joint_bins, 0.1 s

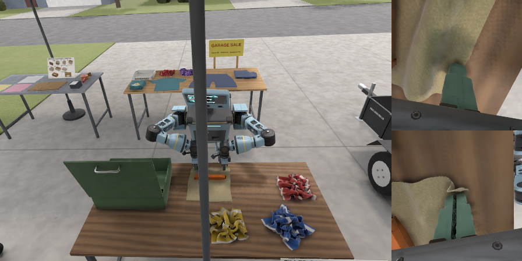R joints 136 31 -113 124 -89 71 0, 395 -108 14, 0 0 -100, -100 -1 1, 2. L joints 125 33 -102 123 -94 81 -1, 403 106 14, 1 1 -100, -100 1 -1, 0. Torso joints 333. Base. Camera 1735 8 1265, -83 -6 -56, -4 100 -5

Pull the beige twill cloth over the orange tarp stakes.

128 128 128 128 128 128 128 11 128 128 128 130 128 128 130 3 128 128 128 128
